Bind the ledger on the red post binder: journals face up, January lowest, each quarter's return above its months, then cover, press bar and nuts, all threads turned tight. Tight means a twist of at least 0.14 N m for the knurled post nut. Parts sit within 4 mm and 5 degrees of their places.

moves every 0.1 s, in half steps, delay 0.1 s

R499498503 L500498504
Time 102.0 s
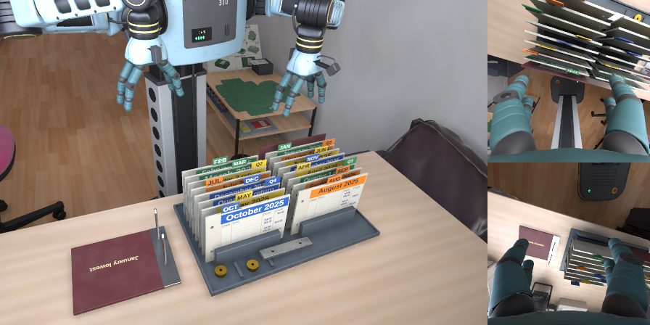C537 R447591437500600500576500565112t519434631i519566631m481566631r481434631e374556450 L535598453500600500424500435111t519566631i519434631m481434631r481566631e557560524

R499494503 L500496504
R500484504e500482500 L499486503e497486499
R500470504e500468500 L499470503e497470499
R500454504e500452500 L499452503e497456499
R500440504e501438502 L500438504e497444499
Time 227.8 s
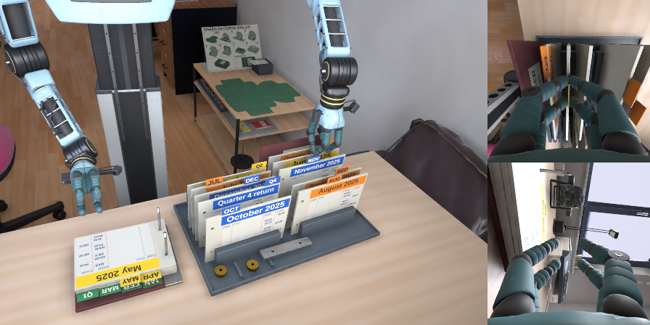C537 R415644401545499411509401505025t519479631i519521631m481521631r481479631e348596492 L556632452500600500543500410000t519506630i519494631m481494631r481506631e538533512

R523446493497464479500 L498458501i500534473r500465472
R528440493496458478500 L496424502
R532432494497450475500 L498380501
R536426492496444473500 L496344502
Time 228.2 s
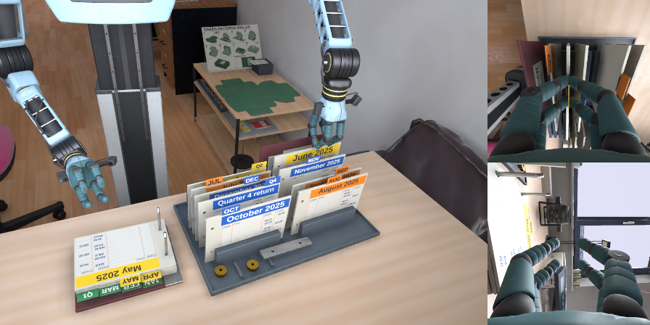C537 R420635400562492422496400507025t519479631i519521631m481521631r481479631e340596485 L556624452500600500543500410000t519506630i519494631m481494630r481505631e538532515

R541418489496438469500 L498320501
R543412488495434467500 L498310501
R546410489495430467500 L496324500501502502500
R548408488495430467500 L488348497500508504500
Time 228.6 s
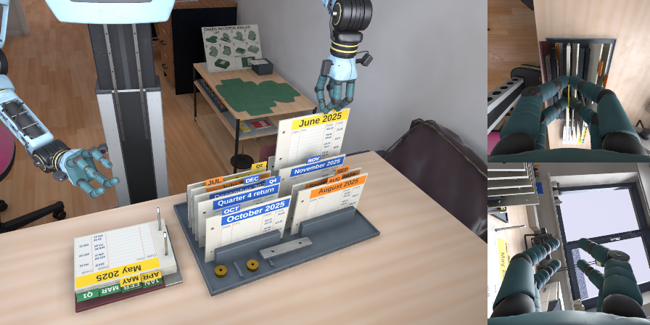C537 R428621399582478447476403505025t519479631i519521631m481521631r481479631e332592468 L556596451500600499543499410000t519506630i519494631m481494630r481505631e537530525

R548410488495430467500 L466390480497522512500
R545412488496434469500 L439428460493542523500
R543418488497438470500 L404462433484564536500
R540424490496444473500 L377480412475584545500
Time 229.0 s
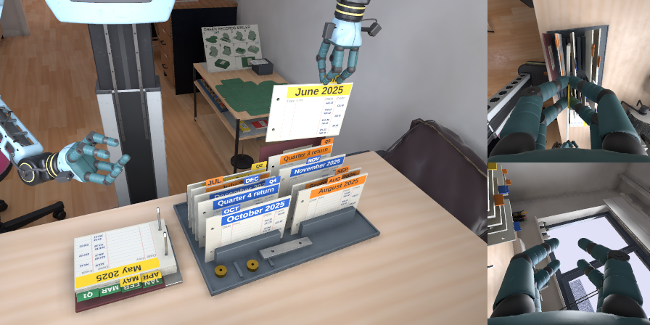C537 R436607397590461480459409494025t519479631i519521631m481521631r481479631e336586450 L550579447492600497529500404000t519506630i519494631m481494630r481505631e537529524

R536434492495450476500 L357484399464594550500
R532440494497456479500 L348478395453598551500e502486424
R527448496498462481500 L345466392443596552500e499482423
R523454498499468485500 L342452391435592549500t500478486
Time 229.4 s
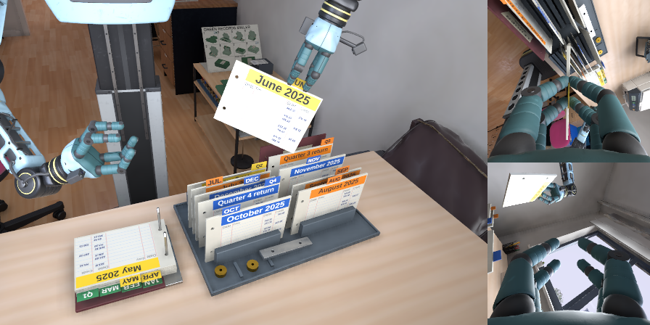C537 R442596396586448506450415482025t519479631i519521631m481521631r481479631e348582439 L527576430463592490480482404000t519506630i519494631m481494630r481505631e538527514

R517466499498476487500 L344442390427588548500
R513472500498482490500 L345436392419582545500
R507480501498488492500 L355442400420570542500
R503486501 L372450412427558537500
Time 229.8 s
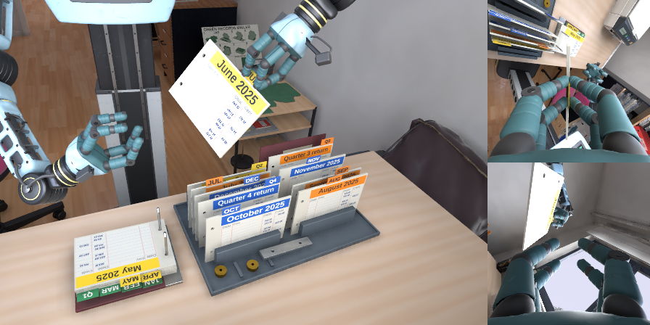C537 R445590396580443518447419476025t519479631i519521631m481521631r481479631e359579435 L501567412434573484448440439000t519506630i519495630m481494630r481505631e537525500

L406464436444540527500
L437476461460524519500
R497496504 L466488480
hold
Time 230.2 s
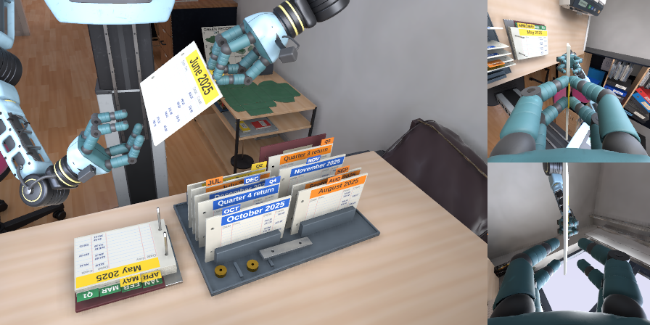C537 R445589395579442519446419475025t519479631i519521631m481521631r481479631e362578434 L486561402421558481448419472000t519506630i519495630m481494630r481505631e535527490

hold
hold
R496498502500498500500
hold
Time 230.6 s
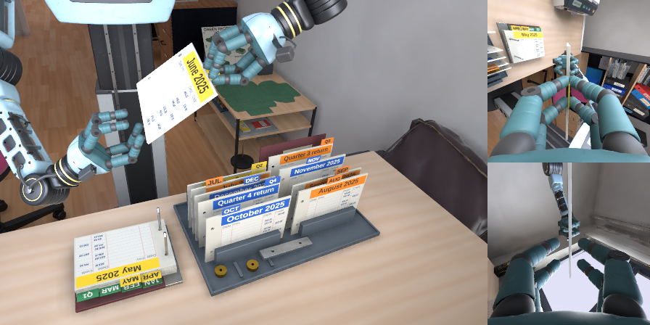C537 R446589396579442519446419475025t519479631i519521631m481521631r481479631e362578434 L486561401420556480449418475000t519506630i519495630m481494630r481505631e534528489

hold
hold
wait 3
R495496504
hold
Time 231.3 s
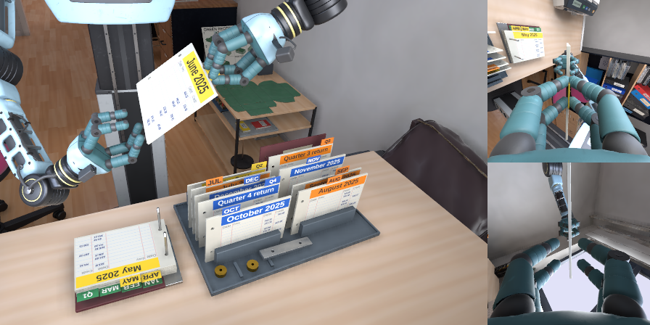C537 R446589396579442520447419474025t519479631i519521631m481521631r481479631e363578434 L486561401420556479449418475000t519506630i519495630m481494630r481505631e534528489

hold
hold
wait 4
R504492505t500506500i500495500m500496500r500504500
R512484506498502501500
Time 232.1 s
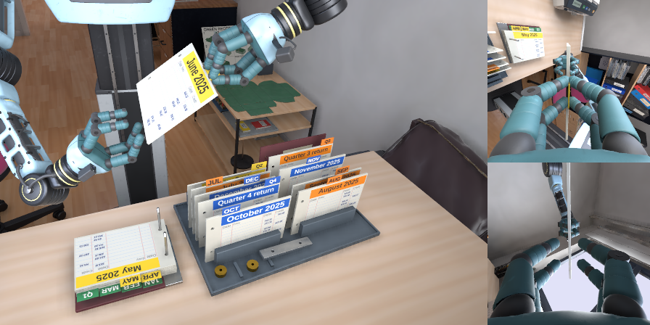C537 R445589396579442520447419475025t519479631i519521631m481521631r481479631e362578434 L486561401420556479449418475000t519506630i519495630m481494630r481505631e534528489

R524474509t500506500i500495500m500496500r500504500 Lt500478487m500535472
R534468511t500506499i500495500m500496500r500504500
R531472510t500506500i500495500m500496501r500504501
R522478509t500506500i500495500m500496500r500504500
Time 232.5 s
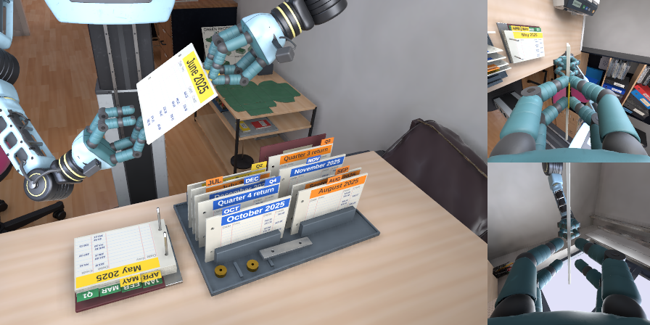C537 R449586397579442520447419475013t519486631i519516631m481517631r481483631e361578434 L485561401420556479449418475000t519506630i519495630m481494630r481505631e534528489

Rt500505500i500495500m500495500r500505500
Rt500506500i500495500m500495500r500505500
Rt500501500i500495500m500495500r500505500
Ri500500499m500495500r500505500
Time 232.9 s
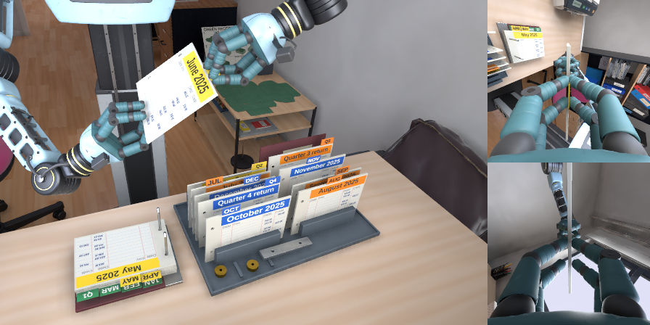C537 R452584397579442520447419476002t519492632i519511631m481512631r481488631e361577434 L486561401420556479449418475000t519506630i519495630m481494630r481505631e534528489

Ri500500499m500500499r500505500 L496498502
Rt500503499i500498499m500499499r500503500
Rt500512494i500482492m500484492r500514492
Rt500521488i500469482m500469482r500527482
Rt500526483i500461472m500462472r500535473
Rm500463473
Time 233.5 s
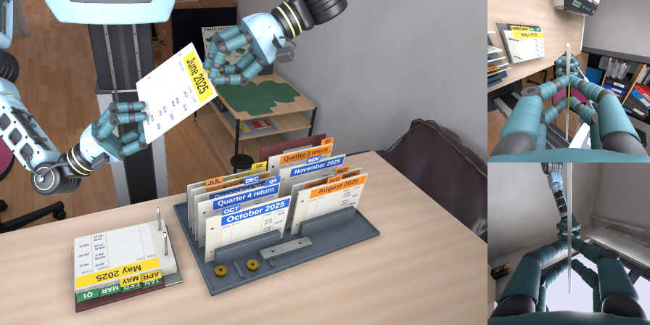C537 R452584398579442520447419476000t519494631i519509631m481509631r481494630e361577434 L485561401420556479449418475000t519506630i519495630m481494630r481505631e534528489

hold
Ri500463473
Lt500489494i500519489m500520488r500480488
L499496503t500501500i500501500m500500499r500499500
L502496504t500502500i500498500m500498500r500502500
L504492505t500504500i500496500m500496500r500504500
L517482508t500508500i500492499m500493500r500509499
L539468512t500508501i500491500m500492500r500509500
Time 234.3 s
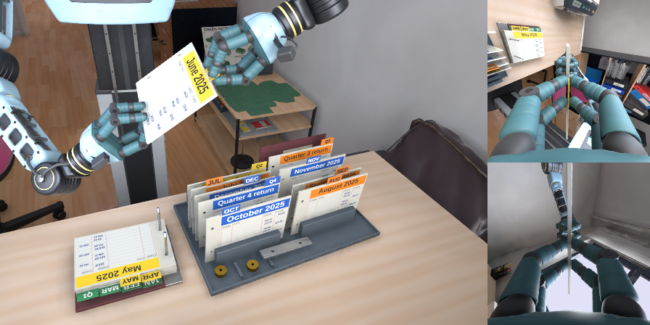C537 R452584397579442520447419476000t519494630i519508631m481508630r481494630e361577434 L486560401419556479450418475002t519509630i519491631m481490631r481509631e535528489

L547454515509496496500t500505501i500494500m500494500r500506500
R495498503499504503500 L537446513522488490500m500497500
R487500502500514504500 L512446506542472480500e492454488
R471506500501530511500 L476452496559456470500
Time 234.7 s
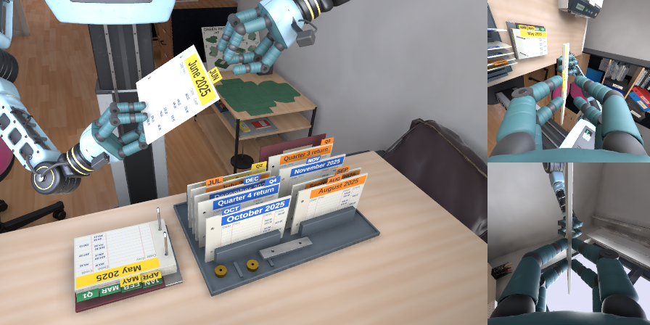C537 R452584398580443519447418476000t519494630i519508631m481508630r481494630e361577434 L493553403422559480448421467015t519516631i519484631m481484631r481516631e535526491

R454522502500550520500e382522536 L440476486572442459500
R436544504501568530500 L412510478575428453500
R426574506502582537500 L393552471572418451500
R424606507503590539500 L385588468566412447500
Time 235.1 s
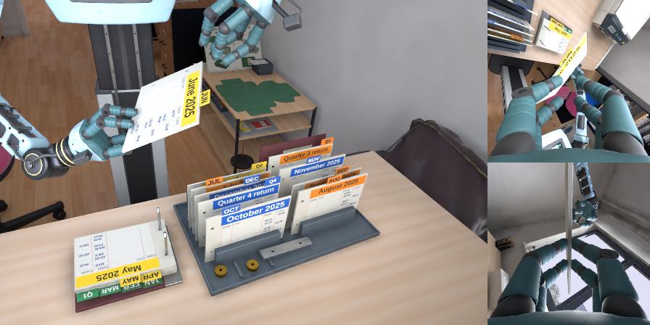C537 R445589397588453494452412491000t519494630i519508631m481508630r481494630e344581439 L485551400443581486453454425016t519516631i519484631m481484631r481516631e531516485

R424634507502594541500 L383626467558406444500
R426658506502596541500 L383658467548402442500
R425666505503596543500 L382692465539402442500e349502363
R425662505503596543500 L380722466528406442500
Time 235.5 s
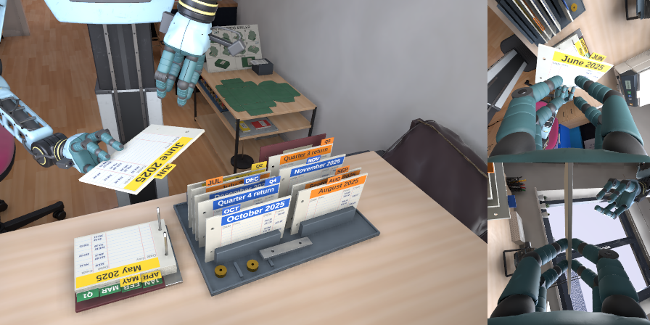C537 R434610396581472448473404510000t519494630i519508631m481508630r481494630e333590462 L466573395477597496492494401016t519516631i519484631m481484631r481516631e518509467

R429642505504592540500 L383732469518422449500
R437618508506582535500 L392724474508442461500
R453586509504564527500 L409686481501462475500
R472556511504544518500t500524485i500463472 L435632489
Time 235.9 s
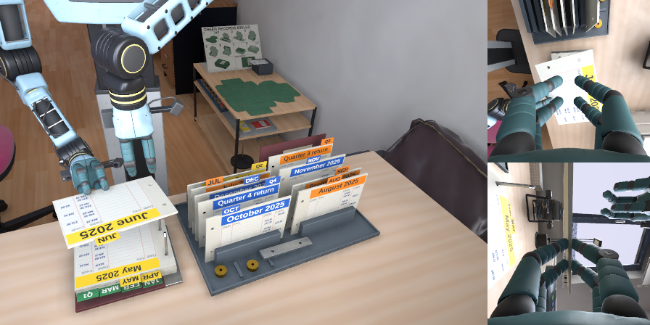C537 R422632395551487415501401516000t519494630i519508631m481508630r481494630e346597485 L449609389505600504533502406016t519516631i519484631m481484631r481516631e488519446

R486530509502526510500 L461580496e446576494
L480540500
L493518503
hold
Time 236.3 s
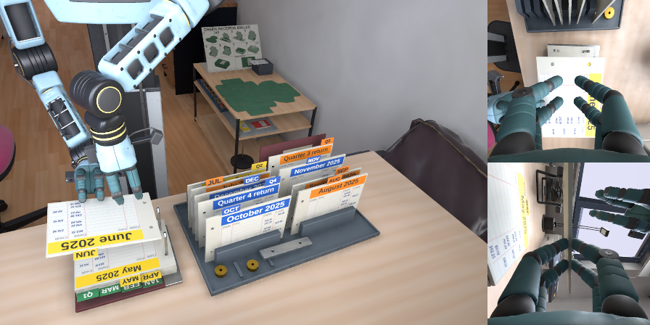C537 R419638396539491408509401514000t519494630i519508631m481508630r481494630e355597491 L443622388508600504539500408016t519516631i519484631m481484631r481516631e475533444

hold
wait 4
R503498501
L504500503
R503498501
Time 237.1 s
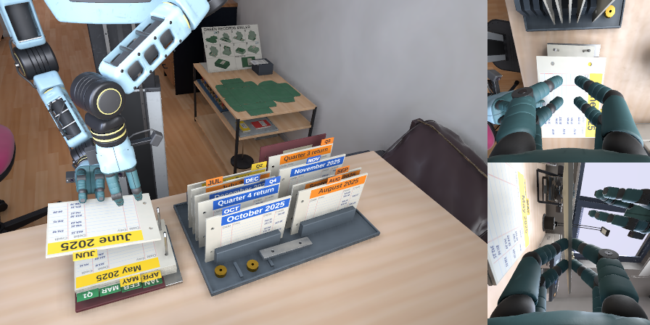C537 R419638396538491408510401513000t519494630i519508631m481508630r481494630e356597491 L443623388508600504539500408016t519516631i519484631m481484631r481516631e476534444

hold
hold
R501498502
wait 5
R507500506
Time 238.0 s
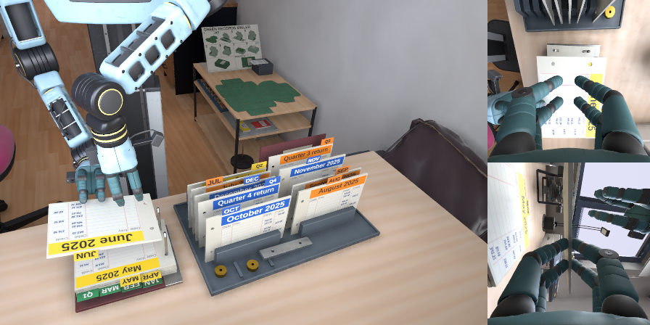C537 R419638395538491408510401513000t519494630i519508631m481508630r481494630e356597491 L443623388508600504539500408016t519516631i519484631m481484631r481516631e476534444

R516504510
R527506516498502501500t500523486i500462471r500534473
R535510519
R532510516
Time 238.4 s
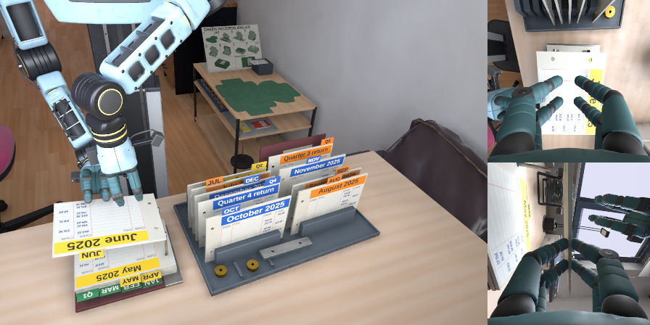C537 R422639397538491408510401514000t519494630i519508631m481508630r481494630e358597490 L443623388508600504539500408016t519516631i519484631m481484631r481516631e476534444

R523510511
R510516506
R504520505 L499498503
R501524502
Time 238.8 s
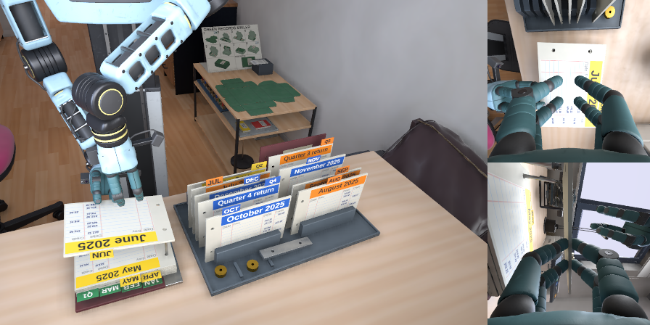C537 R425641398537491408510401514000t519494630i519508631m481508630r481494630e362597489 L443623388508600504539500408016t519516631i519484631m481484631r481516631e476534444

R501522502
R499514503
hold
hold
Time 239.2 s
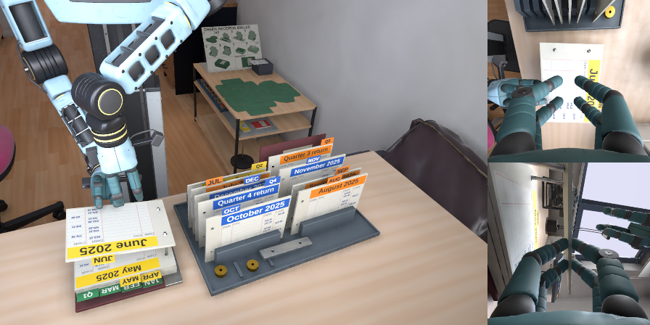C537 R425645398538491408510401514000t519494630i519508631m481508630r481494630e364597486 L443623388508600504539500408016t519516631i519484631m481484631r481516631e476534444

R501498502498500501500
hold
hold
R501498502500500500500
hold
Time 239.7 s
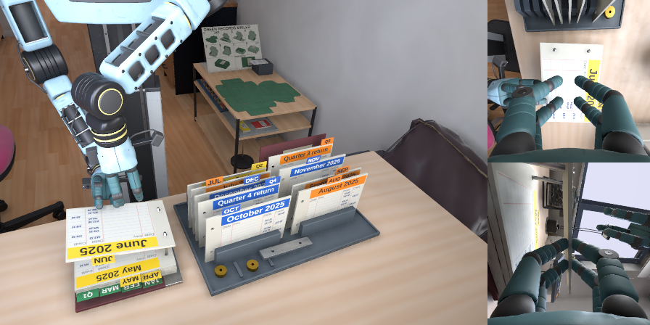C537 R425645398538491408511402514000t519494630i519508631m481508630r481494630e364597486 L443623388508600504539500408016t519516631i519484631m481484631r481516631e476534444

R499498503
hold
R499502503 L502484504
R501504502500500500500 L502458504
R501512502503500501500 L514446511
R501520502 L533450524
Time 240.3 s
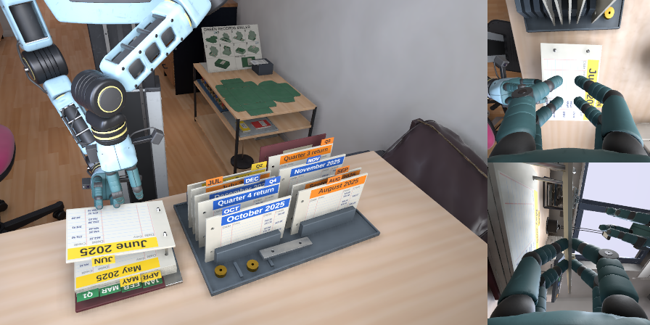C537 R425645398538491408511402514000t519494630i519508631m481508630r481494630e364597486 L443621388508600504539500408016t519516631i519484631m481484631r481516631e477533444

R502528504505500502500 L570466544499498503500
R502534504506500504500 L608482569
R502538504508502503500 L637492588498498505500
R502536504508502503500 L653496603498498505500e661470583
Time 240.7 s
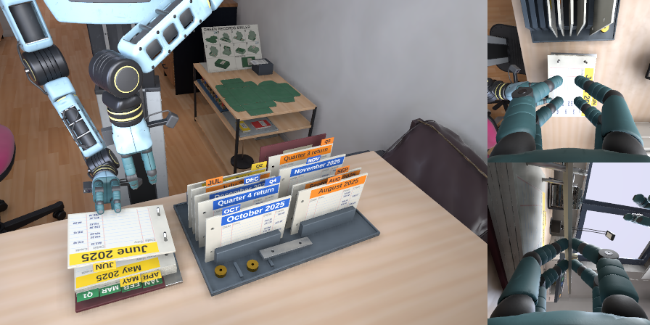C537 R425650398537494407512401511000t519494630i519508631m481508630r481494630e366596483 L452615393507600503539499408016t519516631i519484631m481484631r481516631e489524446

R502532504508500503500 L660498610499498507500e665496606
R501524502 L663498611499496507500e661518630
R502518504504500503500 L665500610e641526643
L665504610500496504500e622536659
